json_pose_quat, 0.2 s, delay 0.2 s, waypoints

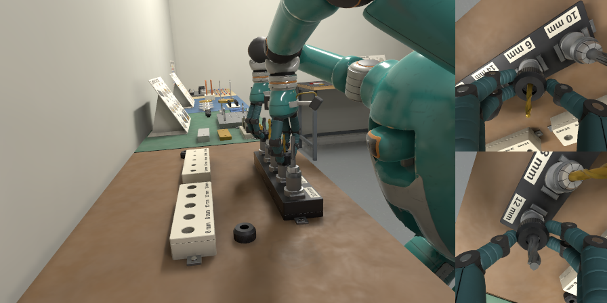R 370 -277 968, 0 0 -100, 83 55 0, 33, tips 0 -25 146, 12 25 147, -12 26 147. L 372 -40 966, 0 -2 -100, 57 82 -2, 34, tips 0 26 145, 12 -26 146, -12 -25 146. Base. Camera 541 636 1175, -6 -96 -27, -99 8 -7
{"right": {"position": [0.370, -0.277, 0.968], "rotation": [0.002, -0.473, -0.881, -0.001], "gripper": 0.033, "thumb": [0.000, -0.025, 0.146], "index": [0.012, 0.025, 0.147], "middle": [-0.012, 0.026, 0.147]}, "left": {"position": [0.372, -0.040, 0.966], "rotation": [0.002, 0.300, 0.954, -0.009], "gripper": 0.034, "thumb": [0.000, 0.026, 0.145], "index": [0.012, -0.026, 0.146], "middle": [-0.012, -0.025, 0.146]}, "base": [0.000, 0.000, 0.000]}

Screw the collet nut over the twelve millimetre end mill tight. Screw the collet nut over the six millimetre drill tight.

{"right": {"position": [0.370, -0.276, 0.967], "rotation": [0.002, -0.599, -0.801, -0.001], "gripper": 0.018, "thumb": [0.000, -0.016, 0.142], "index": [0.012, 0.016, 0.145], "middle": [-0.012, 0.017, 0.145]}, "left": {"position": [0.373, -0.041, 0.966], "rotation": [0.001, 0.438, 0.899, -0.009], "gripper": 0.019, "thumb": [0.000, 0.012, 0.140], "index": [0.012, -0.016, 0.143], "middle": [-0.012, -0.015, 0.143]}}
